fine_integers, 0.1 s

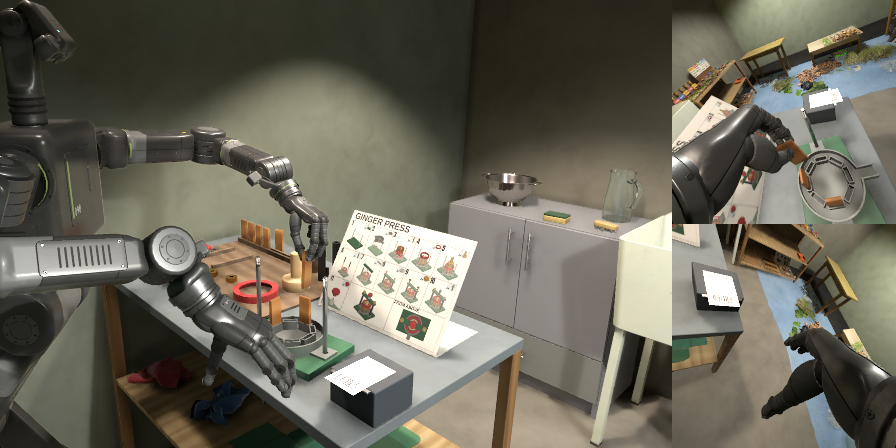R 401 -404 990, 0 0 -100, 99 -17 0, 96, tips 15 -12 123, 21 106 124, 4 106 125, -13 107 122, -28 104 102. L 524 35 1023, -3 -30 -95, -80 58 -16, 3, tips 15 -36 124, 24 -55 125, 6 -54 125, -10 -42 56, -22 -41 51. Base. Camera 435 -1117 1434, 13 95 -28, 99 -13 1
40145,-40450,98975,-24009,-20211,15,9600,1497,-1204,12306,2110,10564,12424,396,10632,12533,-1253,10668,12163,-2814,10436,10223,52431,3480,102305,13151,-26403,3903,334,1498,-3613,12377,2356,-5455,12512,562,-5438,12479,-1001,-4213,5619,-2178,-4120,5095,0,0,0

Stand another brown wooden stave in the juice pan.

40156,-40473,98953,-24012,-20219,7,9600,1492,-1200,12307,2112,10562,12425,393,10631,12533,-1256,10666,12164,-2816,10434,10224,52798,-1027,99795,11793,-26822,3879,0,1710,-5556,11621,2145,-4469,12122,593,-4462,11990,-1053,-4165,5676,-2105,-4043,5159,4,-13,-1
